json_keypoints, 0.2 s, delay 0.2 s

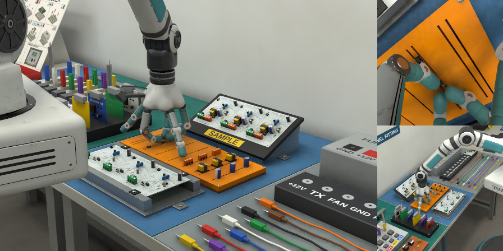R 550 410 5, 0 0 -100, 98 19 0, 12, tips 0 -14 130, 110 -36 132, 8 12 131, -8 11 130, -111 -37 130. Base. Camera -56 -691 488, 50 80 -33, 85 -52 1
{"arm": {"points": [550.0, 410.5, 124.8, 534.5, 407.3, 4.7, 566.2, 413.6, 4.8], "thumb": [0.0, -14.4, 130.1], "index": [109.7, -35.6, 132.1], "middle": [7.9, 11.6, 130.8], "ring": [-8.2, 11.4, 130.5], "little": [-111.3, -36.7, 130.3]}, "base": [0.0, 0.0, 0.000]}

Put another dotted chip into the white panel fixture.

{"arm": {"points": [550.4, 410.5, 119.5, 533.5, 407.1, -0.6, 568.1, 414.0, -0.5], "thumb": [0.0, -15.9, 132.8], "index": [113.0, -36.8, 128.8], "middle": [9.1, 13.0, 132.8], "ring": [-9.4, 12.7, 132.4], "little": [-112.4, -36.9, 128.7]}}
